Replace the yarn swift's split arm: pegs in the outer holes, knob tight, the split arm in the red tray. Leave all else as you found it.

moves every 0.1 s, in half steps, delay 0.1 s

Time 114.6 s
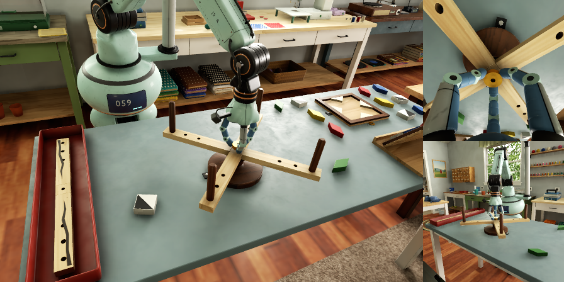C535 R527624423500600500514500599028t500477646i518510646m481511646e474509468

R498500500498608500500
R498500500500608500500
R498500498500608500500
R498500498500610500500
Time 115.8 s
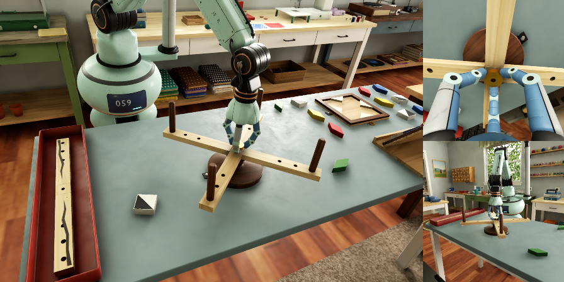C535 R527624422500600499560500420028t500478646i519511646m481512646e474509468

R498498500500610500500
R498500502500610500500
R498498502500608500500i483492492m514489492
R498498502500608500500
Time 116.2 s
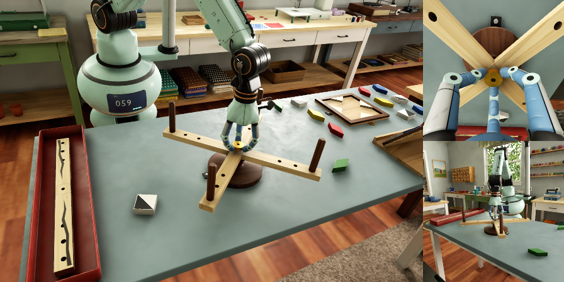C535 R527624422500600500473500404028t500477646i519510646m482512646e474509468

R498500502500608500500
R498498502500610500500
R498498502500610500500
R498498502500610500500
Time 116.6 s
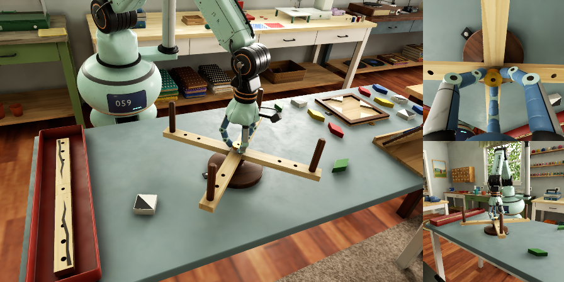C535 R527624422500600500411500454028t500477646i519510646m482511646e474509468

R498498502500608500500
R500498502500608500500
R500498502500602500500
R500498500500562500500
